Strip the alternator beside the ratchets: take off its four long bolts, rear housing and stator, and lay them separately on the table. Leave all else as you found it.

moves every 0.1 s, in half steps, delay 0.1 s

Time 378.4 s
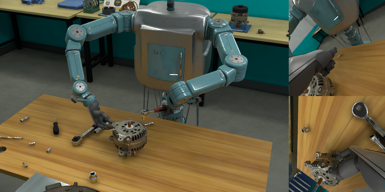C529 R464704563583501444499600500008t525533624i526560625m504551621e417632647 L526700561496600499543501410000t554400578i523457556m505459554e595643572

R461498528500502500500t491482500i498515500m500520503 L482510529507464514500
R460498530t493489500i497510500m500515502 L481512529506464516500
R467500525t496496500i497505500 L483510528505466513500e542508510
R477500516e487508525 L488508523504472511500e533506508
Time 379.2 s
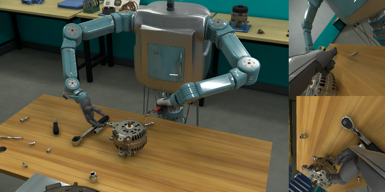C529 R453704571582501443499600500041t516519624i521575625m504574625e411634657 L519704570481598501573515434000t554400578i523457556m505459554e609648576

hold
hold
R500500500500502500500 L500498500
hold
hold
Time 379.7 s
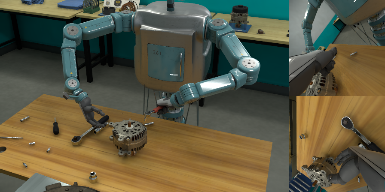C529 R453704571582501443499600500041t516519624i521575625m504574625e411634657 L519704570481598501573515434000t554400578i523457556m505459554e609648576

hold
R504502506500504500500t499494500i500506500m500506500 L498500505499494502500
R511504514501510498500t499489500i500511500m500512500 L496500509501490503500
R522506523499516497500t500484500i500516500m500516500
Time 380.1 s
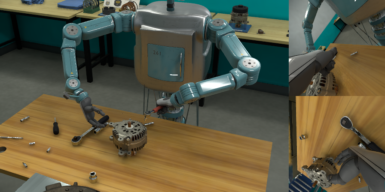C529 R454704571580501441499600500047t515516624i521578625m504578625e411634657 L519704571480598501575516436000t554400578i523457556m505459554e610648576

R528510530499524497500t500482500i500517500m500517500 L499500502499498502500
R536512536501532498500t500482499i500514500m500517500
R542512539501536498500t500485498i500514498m500515500
R545514536500538500500
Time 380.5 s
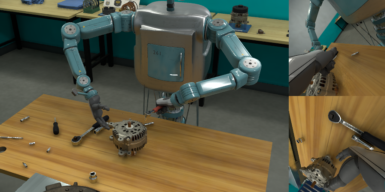C529 R460706577567500426500600500089t515495624i522598626m504599625e408635664 L518704571479598500576517437000t554400578i523457556m505459554e611648576

R545514531500538500500t500495499i500506499
R545512527500538500500
R545512522500538500500
R546512519500538500500
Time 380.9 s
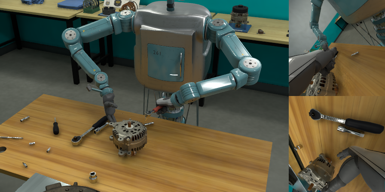C529 R468709583545500411500600500096t515488623i522607624m504606625e408644670 L519704571479598500576517437000t554400578i523457556m505459554e611648576

R550512516500538500500
R550512511500538500500
R551510510500540500500
R550508505500540500500
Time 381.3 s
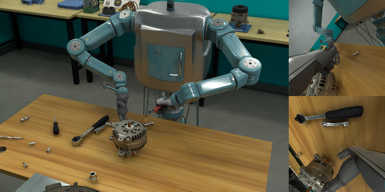C529 R478711586519500402500600500096t515488623i522606624m504606625e414657666 L519704571479598500576516437000t554400578i523457556m505459554e611648576

R552506501500538500500
R551504499500538500500
R550504496500540500500
R550502492500540500500
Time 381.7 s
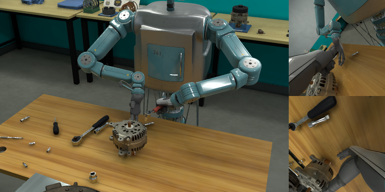C529 R488712586491500400501600500096t515488623i522606624m504606625e428670656 L519704571479598500576516437000t554400578i523457556m505459554e611648576

R549500489500538500500
R541500481500534500500
R530500472500530500500 L500500500
R512500459500522500500
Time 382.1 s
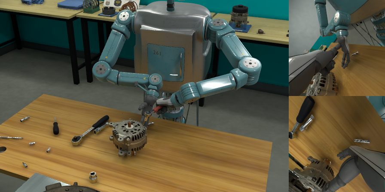C529 R496713583465500406501600500096t515488623i522606624m504606625e447680647 L519704571479598500576516437000t554400578i523457556m505459554e611648576

R494498449500514500500
R480498443
R475500443
R476500450
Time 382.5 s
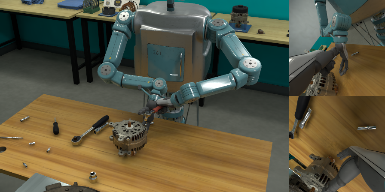C529 R494712573457500410501600499096t515488623i522606624m504606625e455680642 L519704571479598500576516437000t554400578i523457556m505459554e611648576

R480500461
R486500472
R491500485
R496500494
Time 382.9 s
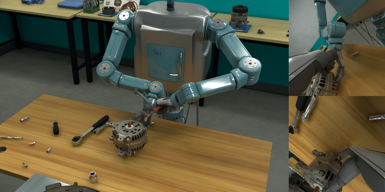C529 R491713565457500410501600500096t515488623i522606624m504606625e454677640 L519704571479598500576517437000t554400578i523457556m505459554e611648576

hold
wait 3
Rt500505501i500499500m500499500
Rt500511501i500495501m500495500
Rt500510501i500495501
